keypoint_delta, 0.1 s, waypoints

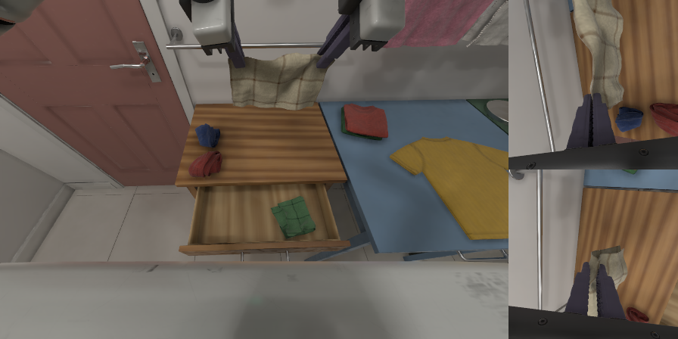R 156 177 422, -11 82 56, 2 57 -82, 11. L -34 177 415, 16 81 57, 2 57 -82, 2. Base. Head 0 56. Camera 1330, 0 83 56, 100 0 0

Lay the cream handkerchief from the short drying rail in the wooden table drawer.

R480512485501511486501503492 L481511486499510483499507492 B500500500 E500499
